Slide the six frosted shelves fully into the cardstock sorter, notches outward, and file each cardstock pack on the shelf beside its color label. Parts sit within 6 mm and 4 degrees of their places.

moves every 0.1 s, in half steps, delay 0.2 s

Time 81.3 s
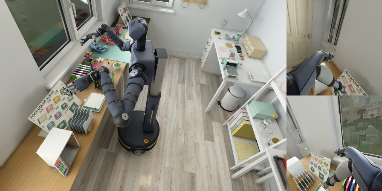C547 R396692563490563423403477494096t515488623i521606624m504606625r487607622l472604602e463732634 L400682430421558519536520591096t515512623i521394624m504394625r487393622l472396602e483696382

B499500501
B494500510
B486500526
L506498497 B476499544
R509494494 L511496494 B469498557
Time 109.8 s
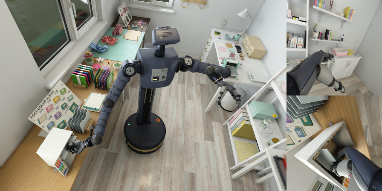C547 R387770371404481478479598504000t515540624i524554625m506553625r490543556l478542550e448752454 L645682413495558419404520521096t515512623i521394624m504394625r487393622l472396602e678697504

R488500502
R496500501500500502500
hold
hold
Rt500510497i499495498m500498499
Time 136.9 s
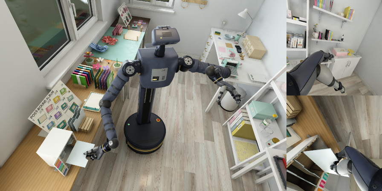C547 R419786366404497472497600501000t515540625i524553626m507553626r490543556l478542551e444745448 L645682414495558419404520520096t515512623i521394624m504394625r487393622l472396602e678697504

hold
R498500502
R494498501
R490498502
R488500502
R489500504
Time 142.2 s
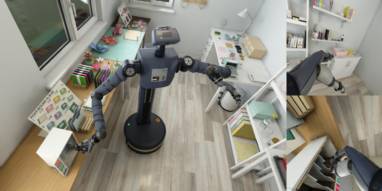C547 R403782377405512472514599498010t515534625i524559626m506560626r490540566l479539559e427737460 L645682413495558419404520521096t515512623i521394624m504394625r487393622l472396602e678697504

R514458564493502465500
R507460566493502465500
R501462569493502463500e478480586
R491466571493502463500e498502594
R484468574495502464500e512516595
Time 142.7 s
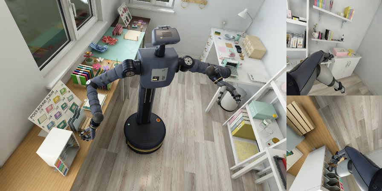C547 R408772394414541470545589491010t515534625i524559626m506560626r490540566l479539559e415727478 L645682413495558419404520521096t515512623i521394624m504394625r487393622l472396602e678696504

R474472576495502464500
R468478575495504464500
R462484577493504465500
R459492575493502465500
R457500573495500464500
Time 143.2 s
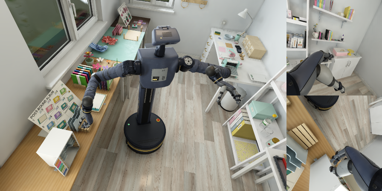C547 R404765413432566468572568486010t515534625i524559626m506560626r490540566l479539559e419730503 L645682414495558419404520520096t515512623i521394624m504394625r487393622l472396602e678697504

R454506570495500464500
R454514566495502464500
R457520561495502464500
R460528557495500464500
R463534552496500466500
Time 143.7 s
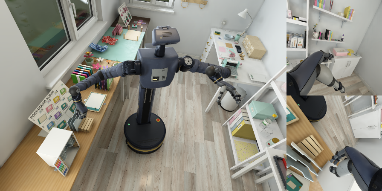C547 R393767432457583464591539482010t515534625i524559626m506560626r490540566l479539559e426734517 L645682414495558419404520521096t515512623i521394624m504394625r487393622l472396602e678697504

R471536542496500470500
R480534532498500478500
R488528521499500486500
R492522512498502490500
R497516505
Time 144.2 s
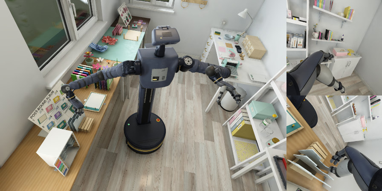C547 R386776444481590460597512481010t515534625i524559626m506560626r490540566l479539559e427735517 L645682413495558419404520521096t515512623i521394624m504394625r487393622l472396602e678697504

R499510504502500498500
R500506502
R500502500
hold
hold
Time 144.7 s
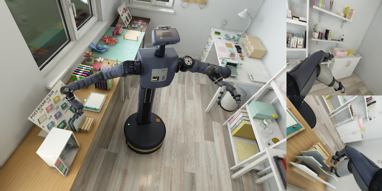C547 R386779445485590460598508481010t515534625i524559626m506560626r490540566l479539559e427735516 L645682413495558419404520520096t515512623i521394624m504394625r487393622l472396602e678697504

R500514500
R502530500
R502540500
R500544500
R500540500
R500532500
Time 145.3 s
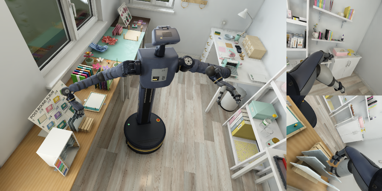C547 R386786445485590460598508481010t515534625i524559626m506560626r490540566l479539559e428737515 L645682413495558419404520520096t515512623i521394624m504394625r487393622l472396602e678697503

R500518500
hold
hold
hold
Rt500506500i500494500m500494500
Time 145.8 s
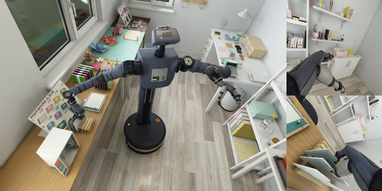C547 R386792445484590460598509481010t515535625i524559626m506560626r490540566l479539559e429739514 L645682413495558419404520520096t515512623i521394624m504394625r487393622l472396602e678697503

hold
Rt500506500i500493500m500494500
Rt500503499i500497499m500499499
Rt501507497i499496498m500497498r500500499
Rt501513495i498494497m500495497r500500497l500500497
Rt502515494i498492497m500494497l501500497
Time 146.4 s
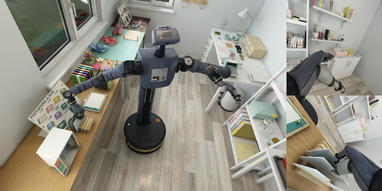C547 R386792445484590460598508481001t515538625i524554626m506554626r490540566l479539559e429739514 L645682413495558419404520520096t515512623i521394624m504394625r487393622l472396602e678697503

Ri498492497r500500497
R500490500r500500497l501501498
R500476500t501513495l501501498
R500460500r500500497l500500498
R500448502r500500497l500500498
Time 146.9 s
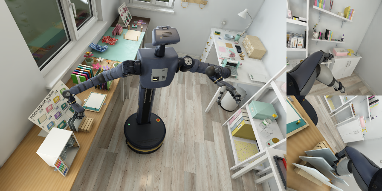C547 R386790445484590460598508481000t515540624i524554626m507554625r490540562l479540556e428738514 L645682413495558419404520520096t515512623i521394624m504394625r487393622l472396602e678697503

R500448502
R500458500r500501497l500501498
R500472500
hold
Ri498492497m499494497r499501499l500501499
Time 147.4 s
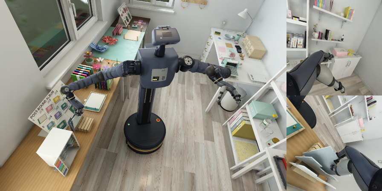C547 R386779445484590460598509481000t515541624i524554626m507554625r490541558l479541553e427735516 L645682414495558419404520520096t515512623i521394624m504394625r487393622l472396602e678697503

hold
hold
R511486492499500506500r500502499
R525472483501498514500
R544466473505498524500
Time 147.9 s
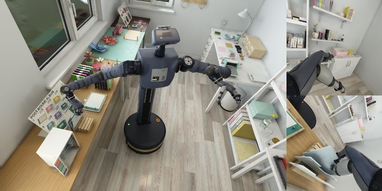C547 R386778445484590460598509481000t515541624i523554626m506554625r490542556l478542551e427735516 L645682413495558419404520520096t515512623i521394624m504394625r487393622l472396602e678697503

R558468462506498529500
R569474454504498534500
R574480449505498536500
R579490444505498536500
R580498440505498536500
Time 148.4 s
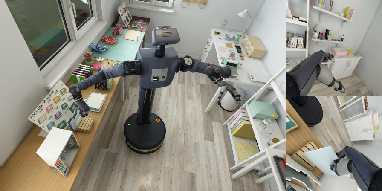C547 R399770435462585463592534483000t515541624i523554626m506554625r490543556l478542551e430736520 L645682414495558419404520520096t515512623i521394624m504394625r487393622l472396602e678697503

R581506435505498536500
R580512432506498533500
R578522428506498533500e469502414
R573530423507498535500e472504395
R566538420507500535500e481506379
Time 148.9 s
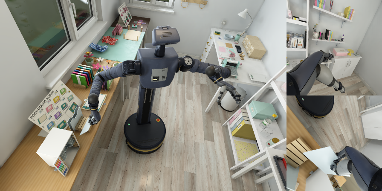C547 R420771418436570467576564488000t515541624i523554626m506554625r490543556l478542551e425735512 L645682414495558419404520520096t515512623i521394624m504394625r487393622l472396602e678697503

R556544420507500535500e500514374
R544548420507498535500e524526379
R533548420507498535500e544536392
R521548421506500533500e557540404
R510548423506500533500e561536415
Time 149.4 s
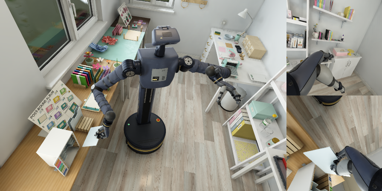C547 R433781396416546471550586493000t515541624i523554626m506554625r490543556l478542551e423739480 L645682413495558419404520520096t515512623i521394624m504394625r487393622l472396602e678697503

R496546425507498535500
R484542430509498535500
R475536436509500535500
R468530441506500533500
R465522454505498527500
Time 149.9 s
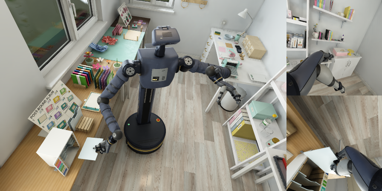C547 R432791376405517474518598499000t515541624i523554626m506554625r490543556l478542551e439747456 L645682413495558419404520520096t515512623i521394624m504394625r487393622l472396602e678697503

R465516466506498521500
R472512479505498513500
R480510490504500509500
R485506497
R490504500
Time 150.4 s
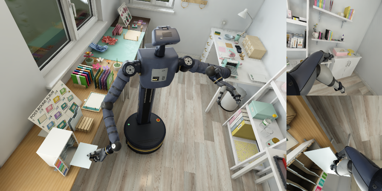C547 R423794365403496475495600503000t515541624i523554626m506554625r490543556l478542551e449746444 L645682413495558419404520520096t515512623i521394624m504394625r487393622l472396602e678697503

hold
hold
hold
R494500501497500496500
R488500502497502493500
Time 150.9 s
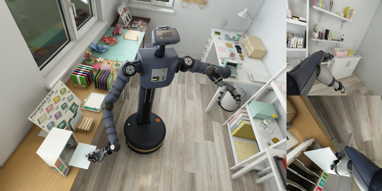C547 R421794365403496475495600503000t515541624i523554626m506554625r490543556l478542551e449746444 L645682413495558419404520520096t515512623i521394624m504394625r487393622l472396602e678697503

R486500503
R488500502
R492500502
R494500501
hold
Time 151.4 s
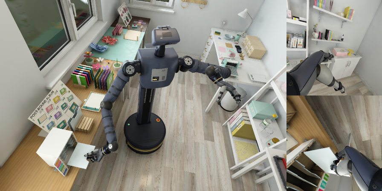C547 R419794366403499476499600502000t515540624i523554626m506554625r490543556l478542551e447746445 L645682413495558419404520520096t515512623i521394624m504394625r487393622l472396602e678697503

hold
hold
R498500500
R494500501498500500500
R490500502
R488500502
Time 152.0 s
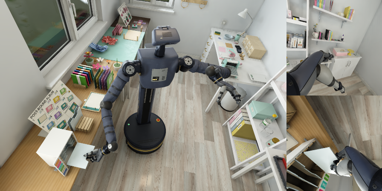C547 R418795366403499476499600502000t515540624i523554626m506554625r490543556l478542551e446746445 L645682413495558419404520520096t515512623i521394624m504394625r487393622l472396602e678697503

R488500502
R488500502
R488498502
R489498504
R493500503
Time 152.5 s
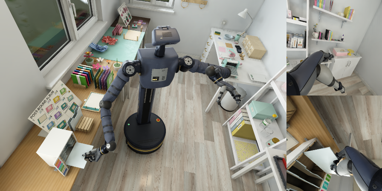C547 R415795366403499476498600501000t515540624i523554626m506554625r490543556l478542551e445745446 L645682413495558419404520520096t515512623i521394624m504394625r487393622l472396602e678697503

hold
R498500500
hold
hold
R480500504
R461500508
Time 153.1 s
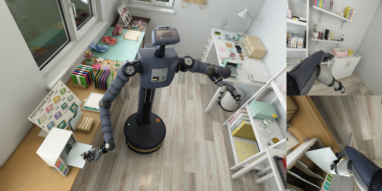C547 R413795367403499476498600501000t515540624i523554626m506554625r490543556l478542551e444745446 L645682413495558419404520520096t515512623i521394624m504394625r487393622l472396602e678697503

R445498511
R441498511
R439500512
R441500511
R441500511
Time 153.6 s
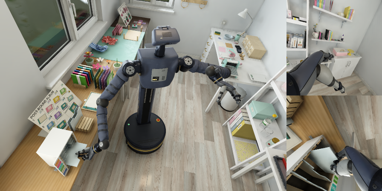C547 R400795369403499476498600501000t515540624i523553626m506554625r490543556l478542551e438742449 L645682413495558419404520521096t515512623i521394624m504394625r487393622l472396602e678697503

R441500509
R443500511
R453500509
R465500507i499492497m499495498
R478500504
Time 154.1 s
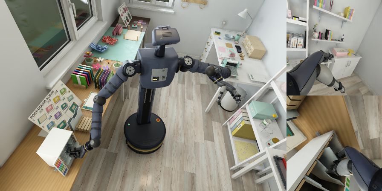C547 R386795372403499476498600501000t515540624i523553626m506553625r490543556l478542551e434739451 L645682413495558419404520520096t515512623i521394624m504394625r487393622l472396602e678697503

R490500502
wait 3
Rt500507498i499496499m500498499
Rt500501500i499500500m500499500
Rt500498500i500502500m500502500
Rt500497500i500503500m500503500
Rt500496500i500504500m500504500
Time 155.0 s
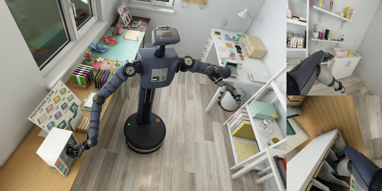C547 R382795372403499476498600501000t515539624i524554626m506554625r490543556l478542551e432738452 L645682413495558419404520520096t515512623i521394624m504394625r487393622l472396602e678697503

Rt500497500i500503500
hold
hold
hold
hold
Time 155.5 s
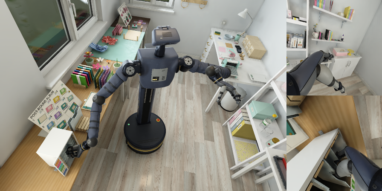C547 R382795372403499476498600501008t514535624i524558626m506558625r490543556l478542551e432738452 L645682413495558419404520520096t515512623i521394624m504394625r487393622l472396602e678697503

R512500498
R533500494
R553500490i500502500r500499502l500499501
R563500490m500501500r500497503l500500503
R560494495499500496500i500501500r500499505l501498505
R554488504498502490500r500499503l500499503
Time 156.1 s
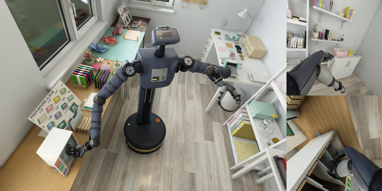C547 R388795371403499476498600501009t514535624i524558626m506558625r490543556l478542551e434739451 L645682413495558419404520520096t515512623i521394624m504394625r487393622l472396602e678697503

R545478520497502482500r500501505l501498504
R545466532495500473500r500499505
R541454543494500467500r500499505l501499503
R534448550493502463500
R523444557493502463500l500500502
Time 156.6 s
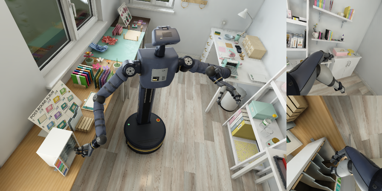C547 R403791374404511476512599498010t514535624i524559626m506559625r490541563l479539557e431739456 L645682413495558419404520521096t515512623i521394624m504394625r487393622l472396602e678697503

R513444559492502461500l500500501e441444566
R504444562494502460500e447440571
R496448564495500462500e456444580
R488450563493500465500e474468588
R478456565493502465500e496500596
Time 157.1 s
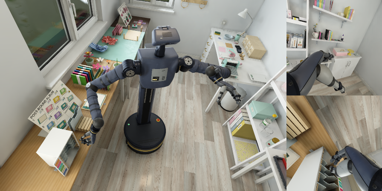C547 R409778389413542474545589492010t514535624i524559626m506559625r490540566l479539560e415726473 L645682413495558419404520521096t515512623i521394624m504394625r487393622l472396602e678697503

R467462570493502465500e515522597
R456468576493502465500e524528595
R446476582493502463500e529528588
R441486585493502463500e533526575
R437496585493502463500
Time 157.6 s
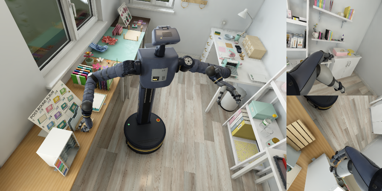C547 R404767407432567470572568487010t514535624i524559626m506559625r490540566l479539560e415726498 L645682413495558419404520521096t515512623i521394624m504394625r487393622l472396602e678697504

R437508584493500463500
R441518583493500463500
R444528580493502463500
R449534575493502465500
R460536565494500469500
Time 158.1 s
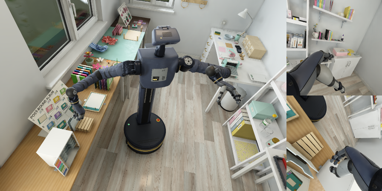C547 R389768429459584465591537483010t514535624i524559626m506559625r490540566l479539560e423731514 L645682414495558419404520521096t515512623i521394624m504394625r487393622l472396602e678697504

R471534548495500474500
R482528532499500484500
R490522520500500492500
R496516509499502496500
R499510504500502498500
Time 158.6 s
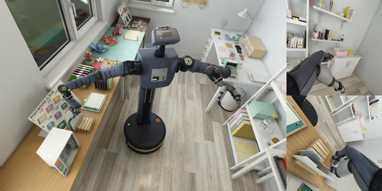C547 R380777445482590460598511481010t514535624i524559626m506559625r490540566l479539560e424732515 L645682414495558419404520521096t515512623i521394624m504394625r487393622l472396602e678697504

hold
hold
R500516500
R500532502502500498500
R500542502
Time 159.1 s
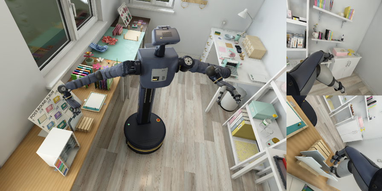C547 R380779446484590460598509481010t514535624i524559626m506559625r490540566l479539560e424732514 L645682413495558419404520520096t515512623i521394624m504394625r487393622l472396602e678697503

R500542500
R500540500
R500534500
R500518500
R500506500
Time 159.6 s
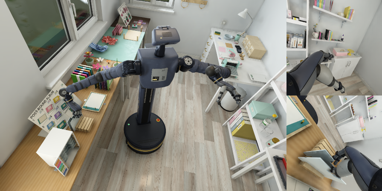C547 R380789446485591460598508481010t514535624i524559626m506559625r490540566l479539560e425735512 L645682413495558419404520521096t515512623i521394624m504394625r487393622l472396602e678697503

hold
Rt501499500
Rt501504500i500495500m500496500
Ri500494500m500495500
Rt500504500i500493499
Rt500504500i500494499m500495500
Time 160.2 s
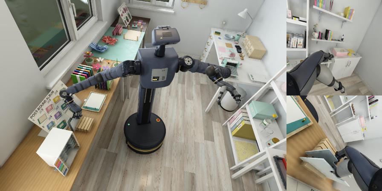C547 R380792446485590460598508481006t515536624i524557626m506557625r490540566l479539560e425735511 L645682413495558419404520520096t515512623i521394624m504394625r487393622l472396602e678697504

Rt500502499i499498499m500499499
Rt501507497i498496498m500498498r500500498l500501499
Rt502511496i498495498m500497498r500500497l501500497
hold
R500496500t501509497r500500497l501501497
R500484500r500500497l501500497
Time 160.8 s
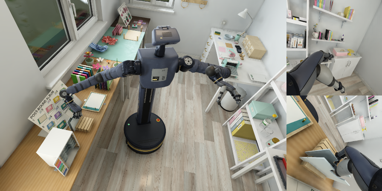C547 R380792446485591460598508481000t515539624i524554626m506553625r490540564l479539558e425735511 L645682413495558419404520520096t515512623i521394624m504394625r487393622l472396602e678697504

R500468500m500497498
R500452500r500500497l500500498
R500446500
R500452500t501510497i499494498r500501497l500500498
R500464500t501511496i498493497m499496498l500501498
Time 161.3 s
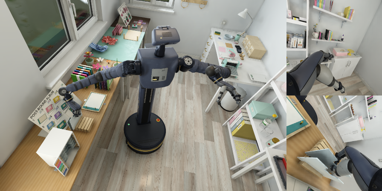C547 R380784446485590460598508481000t515539624i524554626m506553624r490540560l479539554e424734513 L645682413495558419404520520096t515512623i521394624m504394625r487393622l472396602e678697503

R500482500t502512495m499494497
R500494500r499501498l500501499
Rt502512496l500501499
Rr500501499
R504498499
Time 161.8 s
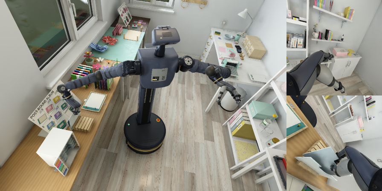C547 R380778446485591460598508481000t515540623i523553625m506554624r490541557l479541552e423732514 L645682413495558419404520520096t515512623i521394624m504394625r487393622l472396602e678697503

R513486493499498506500r500502499
R526472487503498514500
R547462479505498524500
R567460469506500529500
R580464460506500533500
